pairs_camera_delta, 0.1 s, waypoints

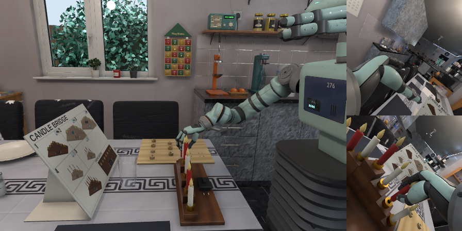R 41 129 835, -37 92 15, -88 -29 -37, 10, tips 12 28 104, 21 49 105, 5 51 105. L 166 -120 303, -87 1 49, 48 -18 86, 81, tips 13 10 103, 18 -89 104, 3 -89 105. Base. Camera 464, 2 -97 -26

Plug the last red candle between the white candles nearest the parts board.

R: position x=-1 y=+10 z=+3 grip=-10 thumb thumb_x=+1 thumb_y=+10 thumb_z=-3 index index_x=-1 index_y=-4 index_z=-1 middle middle_x=+0 middle_y=-4 middle_z=-2 | L: position x=+0 y=+0 z=+0 rotation rx=-0.1 ry=-0.1 rz=+0.0 | base forward=+0 left=+0 turn_left=+0.0
